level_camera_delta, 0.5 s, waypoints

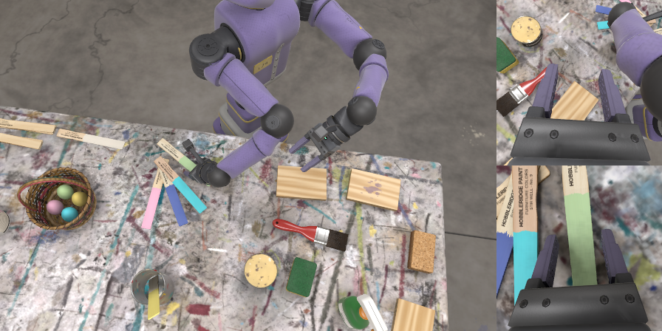R -176 1093 424, -51 74 43, 64 0 77, 46. L 120 835 346, -71 59 -39, -48 1 88, 44. Camera 1113, 0 93 37, 100 1 0

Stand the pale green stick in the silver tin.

R500508500500501500500 L501500501
